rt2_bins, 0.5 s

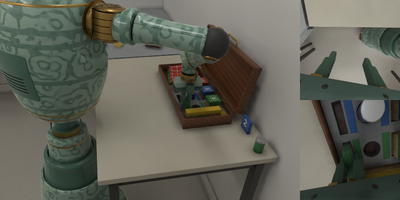R 341 -385 860, -1 1 -100, 69 -72 -1, 13. L 334 227 1003, 1 0 -100, -85 -53 -1, 60. Base. Camera -564 -796 1537, 69 45 -56, 56 -83 1

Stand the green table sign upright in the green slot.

0 128 128 123 128 128 128 254 128 128 128 128 128 128 116 128 128 128
